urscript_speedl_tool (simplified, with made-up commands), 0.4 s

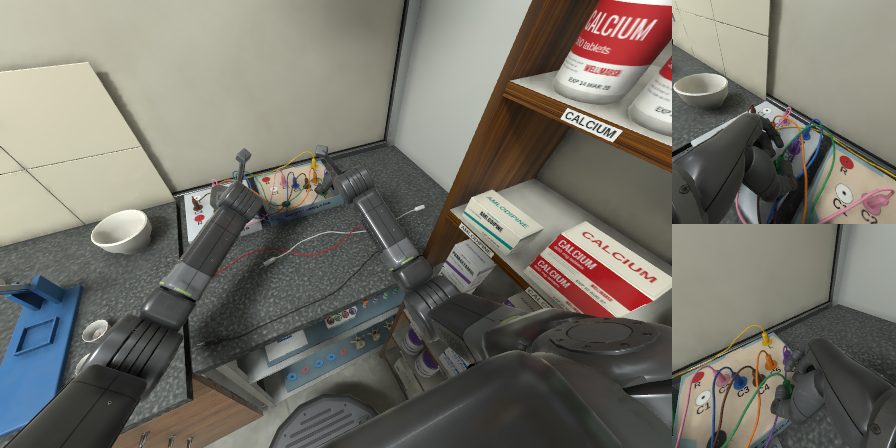R -45 497 610, -62 72 30, 42 -1 91, 11, tips 18 28 106, 17 66 107, 7 43 74, -10 40 66, -22 40 58. L -276 496 554, 12 72 69, 98 0 -18, 11, tips 18 -28 106, 17 -66 108, 6 -44 74, -10 -41 65, -22 -39 60. Base. Camera 572, 0 74 67, 100 0 0

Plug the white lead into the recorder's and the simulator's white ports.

right: speedl(in_tool([0.047, -0.003, -0.046, 0.00, 0.00, 0.00]), a=5)
right: rq_move(227)
right: set_thumb([0.000, 0.000, 0.000])
right: set_index([0.000, 0.000, 0.000])
right: set_middle([0.000, 0.000, 0.000])
right: set_ring([0.000, 0.000, 0.000])
right: set_little([0.000, 0.000, 0.002])
left: speedl(in_tool([0.046, 0.005, -0.092, -0.20, -0.24, 0.23]), a=5)
left: rq_move(227)
left: set_thumb([0.000, 0.000, 0.000])
left: set_index([0.000, 0.000, 0.000])
left: set_middle([0.000, 0.000, 0.000])
left: set_ring([0.000, 0.000, 0.004])
left: set_little([0.000, 0.000, 0.000])
set_base([0.000, 0.000, 0.000])
